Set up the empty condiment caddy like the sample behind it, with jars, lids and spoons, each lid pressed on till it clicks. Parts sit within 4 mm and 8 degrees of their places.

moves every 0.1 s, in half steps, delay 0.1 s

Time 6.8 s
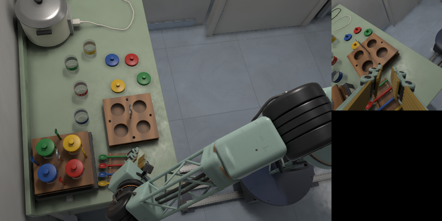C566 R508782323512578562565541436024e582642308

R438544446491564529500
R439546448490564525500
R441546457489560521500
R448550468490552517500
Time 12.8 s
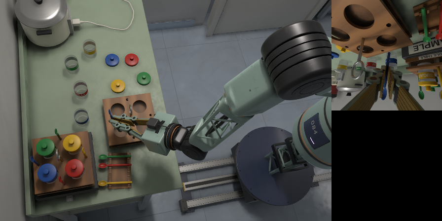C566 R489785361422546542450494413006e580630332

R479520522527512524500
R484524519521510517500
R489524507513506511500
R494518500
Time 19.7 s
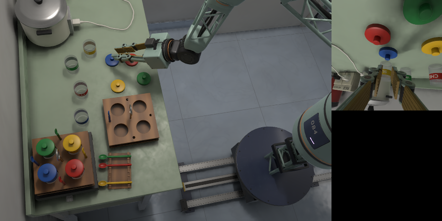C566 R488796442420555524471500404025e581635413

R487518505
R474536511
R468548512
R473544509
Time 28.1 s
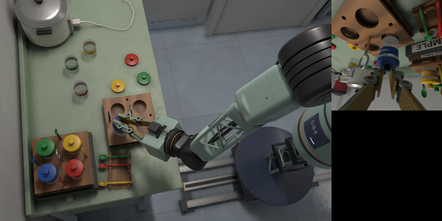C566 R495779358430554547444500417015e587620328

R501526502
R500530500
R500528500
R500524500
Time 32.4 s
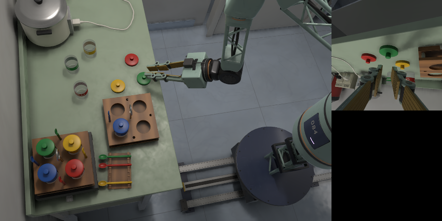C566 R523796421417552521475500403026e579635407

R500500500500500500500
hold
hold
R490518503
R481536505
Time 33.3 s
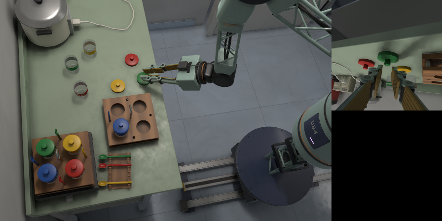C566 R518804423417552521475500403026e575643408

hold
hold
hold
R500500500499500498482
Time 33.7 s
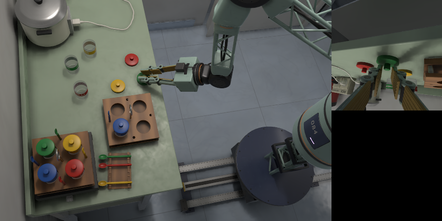C566 R517807423417552521475500403026e574646408

hold
R500500500500500500500
hold
R500498500
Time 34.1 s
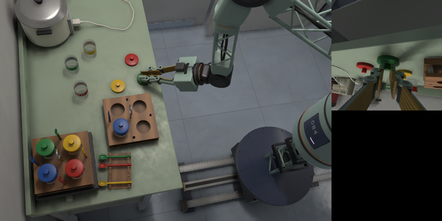C566 R517807423418552521475500403016e574646408

R500488500
R496474501
R480456503
R458448505
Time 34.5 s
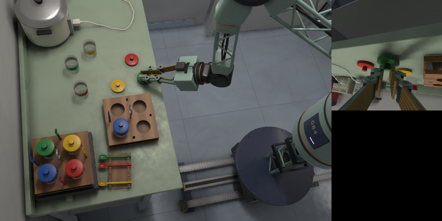C566 R516805423417552521475500403015e575643408

R430452508
R409460509
R395466511500498500500
R395470511
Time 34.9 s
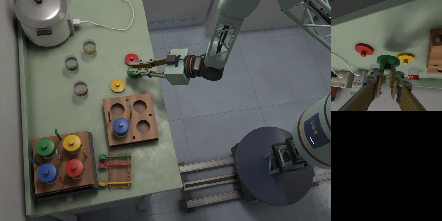C566 R500795425417552521475500403015e579632404

R396470513
R394470513501498502500
R393470511
R393472511501498502500
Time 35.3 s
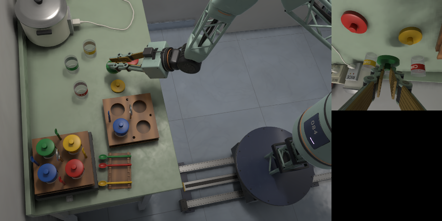C566 R478789427417552520476500403015e580631402

R393474511
R394474513501498502500
R395476511
R400482512501498502500
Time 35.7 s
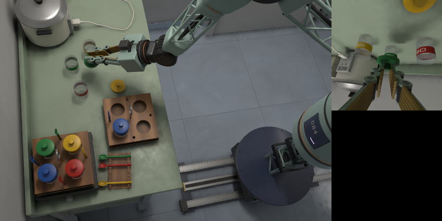C566 R459784429417552520477500403015e578633401

R416496510
R438510508
R468520504501498504500
R490524503
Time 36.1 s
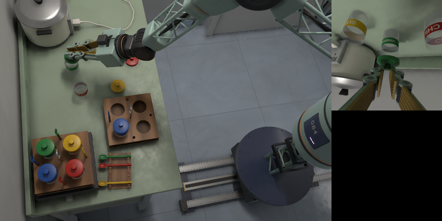C566 R440783431417552519478500402015e574641400

R501516502
hold
hold
hold
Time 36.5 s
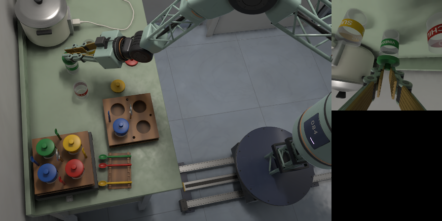C566 R440785431416551518479500402015e573643401

hold
R500504500
R500510500499500498500
R500514500
R500512500
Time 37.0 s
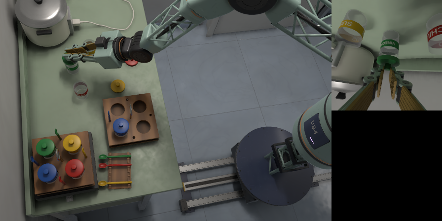C566 R440787431416552518479500402015e573644401

R500512500
R500512500
R500512500
R500510500
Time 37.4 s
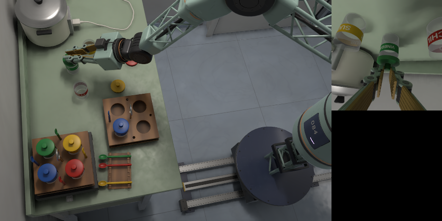C566 R440789431417552518479500402015e572646401

R500510500
R500512500
R501516502
R500520500
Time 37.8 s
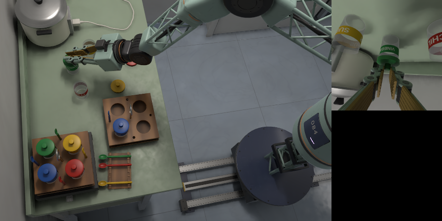C566 R440790431416551518479500402015e572647401

R500526500
R500530500
R501534502
R502534501
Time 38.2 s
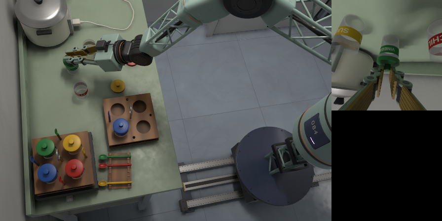C566 R440791431416550518479500402016e571649401

R498500501499500498500
R500500500
hold
hold
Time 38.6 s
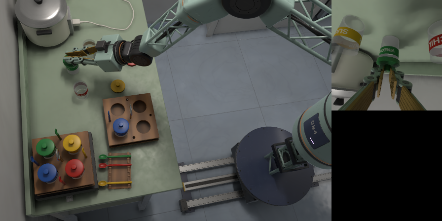C566 R440791431416551518479500402015e571648401

hold
hold
R502490499499500498500
R506476498
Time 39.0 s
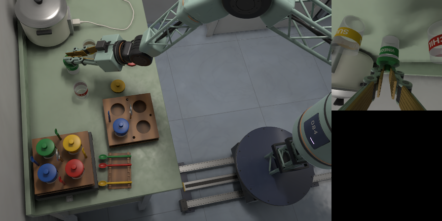C566 R440791431416551518479500402015e571647401

R519462493499492498500
R534460487499484498500
R545462482499474498500
R550470477499468498500
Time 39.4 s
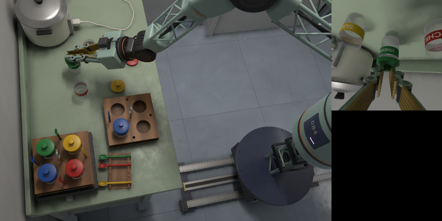C566 R445784429415552513485501401015e576638404

R554476469498464499500
R556478463498462501500
R559478456498460501500
R558480452498458499500
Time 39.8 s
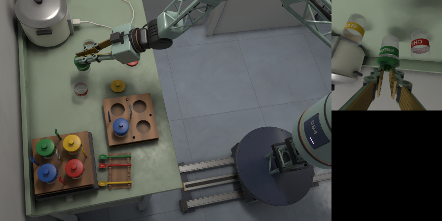C566 R456779423415552494508502400015e582631411

R554484447496456499500
R555486442496456499500
R552488439498456499500
R552486439498458501500
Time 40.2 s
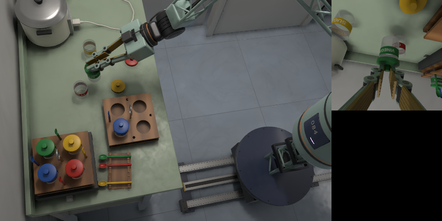C566 R467776412420552471534501406015e587627417

R550488437498458499500
R549490436498456499500
R547490436498456499500
R547490436498458501500
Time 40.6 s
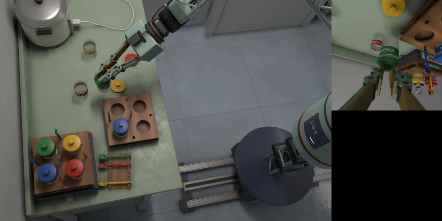C566 R477773399431553451558501419015e589625420

R547494436498458501500
R545500437498460499500
R538516449498464499500
R530528463498472499500
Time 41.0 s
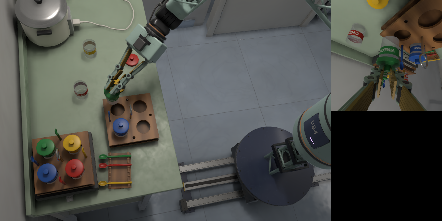C566 R487772387446553434578501437015e588627420

R518532481496484501500
R506526492
R501514498
R500504500502500499500
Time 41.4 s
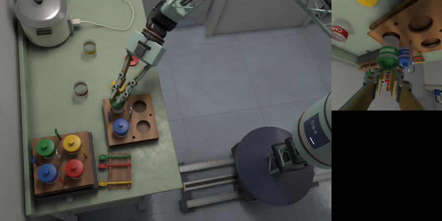C566 R490778383453551428584500445015e585632421

hold
hold
hold
R501508498496500501500
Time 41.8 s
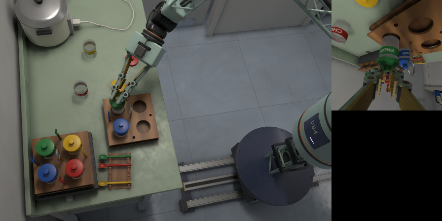C566 R490778383453552429584500445015e585632421

R501518498495500503500
R501528498
R502532499
R500528500
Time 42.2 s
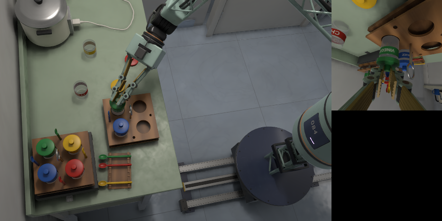C566 R490782383452549427584500445015e583638422

R500524500
R500518500
R500510500
hold
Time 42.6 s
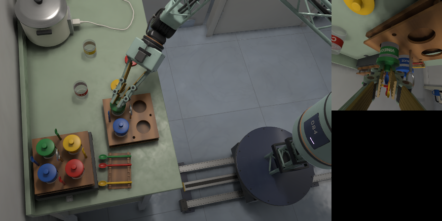C566 R490787383452549427584500445015e581641423

R500502500
hold
hold
R500500500
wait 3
R500500500500500500510
hold
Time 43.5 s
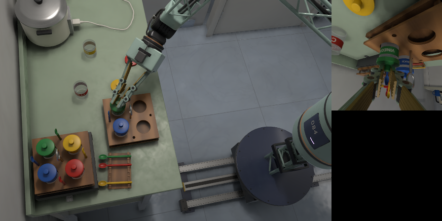C566 R490787383452549428583500445015e582641423

hold
hold
R501498502
R503488505
